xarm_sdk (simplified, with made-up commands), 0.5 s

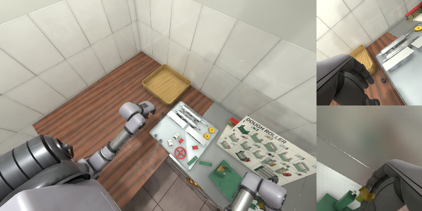R 450 -455 153, -2 -1 -100, -14 -99 2, 18, tips 15 31 124, 22 63 125, 5 64 125, -13 76 122, -34 77 109. L 390 289 217, 0 0 -100, -100 0 0, 31, tips 15 -24 125, 23 -70 126, 5 -70 125, -13 -70 121, -33 -71 109. Base. Head 43 63. Camera 206 43 939, 33 31 -89, 68 -73 0
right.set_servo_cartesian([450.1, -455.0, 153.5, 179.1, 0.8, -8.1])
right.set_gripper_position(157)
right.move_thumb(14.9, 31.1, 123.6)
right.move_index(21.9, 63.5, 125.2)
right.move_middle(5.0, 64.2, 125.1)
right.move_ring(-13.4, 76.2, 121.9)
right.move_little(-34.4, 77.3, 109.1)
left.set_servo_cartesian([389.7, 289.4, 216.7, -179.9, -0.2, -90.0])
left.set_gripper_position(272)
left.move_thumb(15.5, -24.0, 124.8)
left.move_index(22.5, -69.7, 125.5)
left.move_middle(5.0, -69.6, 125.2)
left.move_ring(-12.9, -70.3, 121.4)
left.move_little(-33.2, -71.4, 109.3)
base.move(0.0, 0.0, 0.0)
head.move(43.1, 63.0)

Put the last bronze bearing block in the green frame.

right.set_servo_cartesian([448.9, -454.5, 116.1, 178.9, 0.8, -8.2])
right.set_gripper_position(24)
right.move_thumb(18.7, 56.8, 113.7)
right.move_index(20.9, 47.6, 119.3)
right.move_middle(5.0, 55.2, 120.9)
right.move_ring(-13.6, 76.4, 121.9)
right.move_little(-34.0, 77.6, 109.1)
left.set_servo_cartesian([389.8, 289.4, 216.7, -179.9, -0.2, -90.0])
left.move_thumb(15.6, -24.0, 124.8)
left.move_index(22.1, -69.8, 125.5)
left.move_middle(5.0, -69.7, 125.2)
left.move_ring(-12.9, -70.2, 121.4)
left.move_little(-32.8, -71.3, 109.3)
base.move(-0.1, 0.2, 0.0)
